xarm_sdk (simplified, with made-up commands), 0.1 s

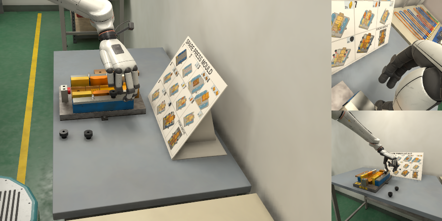R 704 -190 110, 1 -3 -100, 32 -95 3, 36, tips 19 36 176, 34 93 178, 9 94 178, -14 57 94, -31 55 85. Base. Camera 518 -1343 750, 25 82 -52, 97 -25 6
arm.set_servo_cartesian([703.7, -189.8, 109.9, 178.0, 0.1, 18.9])
arm.set_gripper_position(223)
arm.move_thumb(18.6, 36.4, 176.4)
arm.move_index(33.9, 93.1, 178.1)
arm.move_middle(9.2, 93.6, 178.1)
arm.move_ring(-13.9, 57.0, 93.7)
arm.move_little(-30.7, 55.0, 84.7)
base.move(0.0, 0.0, 0.0)

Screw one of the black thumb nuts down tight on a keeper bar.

arm.set_servo_cartesian([683.2, -171.8, 119.3, 178.5, -0.2, 25.4])
arm.set_gripper_position(293)
arm.move_thumb(-8.3, 25.4, 173.5)
arm.move_index(33.9, 93.2, 178.0)
arm.move_ring(-14.0, 57.1, 93.2)
arm.move_little(-30.4, 55.0, 84.7)
